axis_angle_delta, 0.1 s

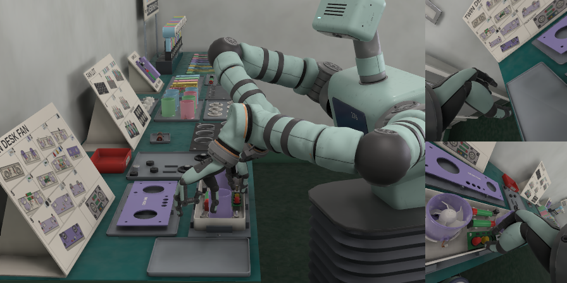R 413 -54 62, -1 0 -100, 49 -87 0, 11, tips 13 22 105, 12 54 106, 6 37 57. L 570 220 132, 0 0 -100, -100 0 0, 36, tips 13 -6 104, 13 -73 105, 5 -36 62. Base. Camera 781 1331 618, -21 -93 -29, -98 22 -1

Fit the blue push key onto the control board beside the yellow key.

right position: -0.3 -1.6 3.7; rotation: -0.12 -0.02 -0.99 4.5; gripper: 1.0; thumb: -0.1 0.1 0.0; index: 0.0 0.1 0.0; middle: 0.0 -0.1 0.3
left position: 0.0 0.0 0.0; gripper: 3.6; thumb: 0.0 0.0 0.0; index: 0.0 0.0 0.0; middle: 0.0 0.0 -0.1
base: 0.0 0.0 0.0
